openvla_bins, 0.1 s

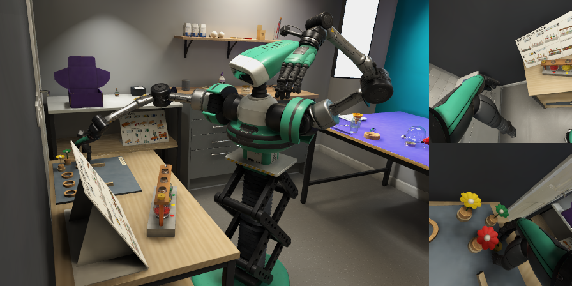R -618 83 1620, -5 94 33, -90 -19 39, 36, tips 15 21 124, 23 72 125, 7 72 125, -10 40 66, -22 39 60. L 220 -150 1009, -6 94 32, 64 -21 74, 96, tips 15 12 123, 21 -106 124, 4 -106 125, -13 -107 122, -28 -104 102. Base. Camera 656, 5 -95 -32

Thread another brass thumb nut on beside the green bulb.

128 128 128 128 128 128 90 128 130 128 128 127 128 128 126 128 128 128 128 128 128 128 128 128 128 128 128 128 255 128 128 128 128 128 128 128 128 128 128 128 128 128 128 128 128 128 128
